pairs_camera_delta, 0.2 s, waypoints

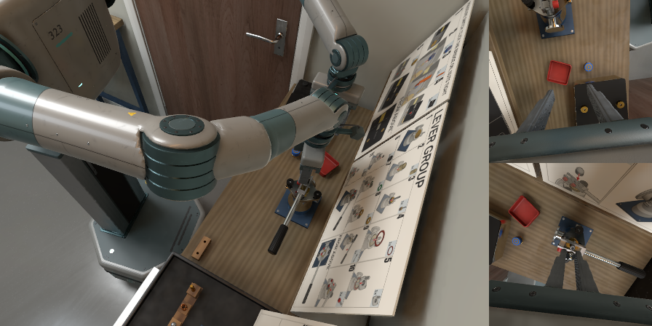R 162 34 862, -1 56 83, -23 81 -54, 18. L 246 -114 966, 0 56 83, -88 -39 27, 70. Base. Camera 903, 0 -56 -83

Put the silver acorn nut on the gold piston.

R: position x=+9 y=+7 z=+1 rotation rx=-0.1 ry=+0.4 rz=-0.3 grip=-4 | L: position x=+0 y=+0 z=+0 | base forward=+0 left=+0 turn_left=+0.0
